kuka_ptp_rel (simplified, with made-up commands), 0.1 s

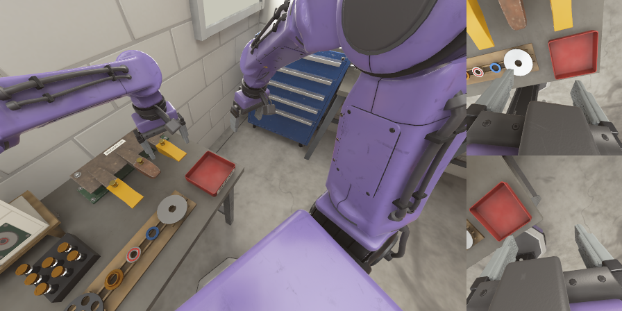R joints 168 -5 -18 116 30 -55 -12, 454 -339 1038, 14 0 -99, 1 -100 0, 94. L joints 137 -10 48 71 0 -87 77, 490 -77 1051, 0 0 -100, 0 -100 0, 94. Torso joints 723. Base. Camera 111 -44 1431, 50 -35 -79, -57 -82 0

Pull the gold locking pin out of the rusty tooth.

R: PTP_REL {A1 -0.12, A2 -0.16, A3 0.59, A4 -0.17, A5 0.13, A6 -0.03, A7 0.09}
L: PTP_REL {A1 0.33, A2 0.52, A3 -0.16, A4 0.90, A5 -0.20, A6 0.45, A7 -0.01}
